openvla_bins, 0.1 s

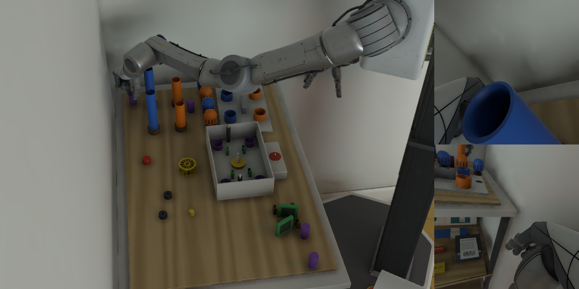R 379 -197 2132, -16 89 43, -87 -34 36, 104, tips 9 -10 133, 25 112 135, 7 113 135, -11 113 131. L -288 -170 2001, 1 74 68, 62 53 -58, 11, tips 15 -30 134, 17 -66 135, 7 -47 79, -11 -44 70. Base. Camera 2079, -1 -74 -68

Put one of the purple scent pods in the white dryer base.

128 128 128 128 128 128 255 128 128 128 128 128 128 128 128 128 128 128 128 128 121 122 128 128 128 0 128 128 128 128 128 128 128 128 128 128 128 127 128 128 128
